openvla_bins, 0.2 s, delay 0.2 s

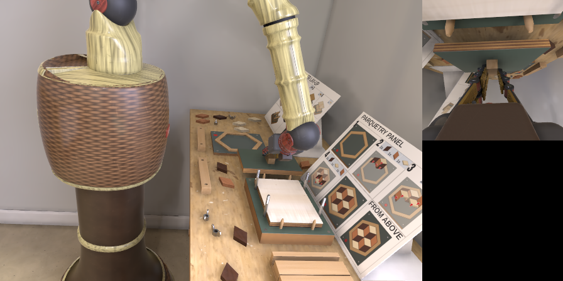R 204 42 1046, -10 21 97, -99 -6 -9, 23. Base. Camera 556, 10 -90 -43

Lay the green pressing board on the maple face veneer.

130 110 100 115 160 144 0 128 128 128
